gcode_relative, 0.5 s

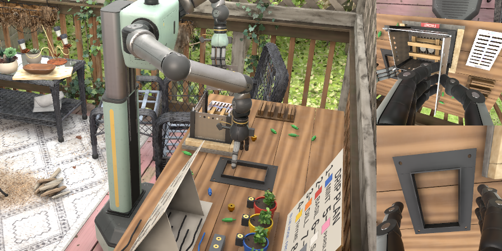R 538 -331 80, 0 0 -100, 1 100 0, 126, tips 0 -74 145, 23 73 147, 0 73 147, -23 73 146. L 364 47 308, 8 -20 -98, -1 98 -21, 0, tips 0 8 144, 23 -5 146, 0 -5 146, -23 -6 146. Base. Camera 808 -2004 1113, -24 85 -47, 96 28 2

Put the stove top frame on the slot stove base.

T2 G91 G1 X10.3 Y0.2 Z-7.6 A0.0 B4.1 C-0.1 S0.0
